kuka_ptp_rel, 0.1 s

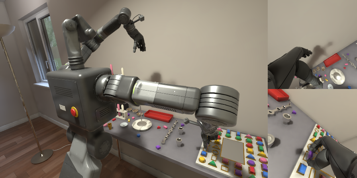R joints 50 88 -89 100 47 -18 45, 372 -497 54, 1 -1 -100, 100 -1 1, 27, tips 13 24 124, 24 65 126, 6 66 125, -10 43 56, -22 42 51. L joints 128 4 -77 76 88 -103 72, 419 -66 591, 0 0 -100, -100 0 0, 96, tips 15 12 123, 21 -106 124, 4 -106 125, -13 -107 122, -28 -104 102. Torso joints 378. Base. Camera -361 -580 608, 76 58 -29, 58 -81 -9

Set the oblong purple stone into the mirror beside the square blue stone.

R: PTP_REL {A1 -0.83, A2 -1.06, A3 0.38, A4 0.08, A5 -5.92, A6 -2.36, A7 8.69}
R: GRIP(12.3)
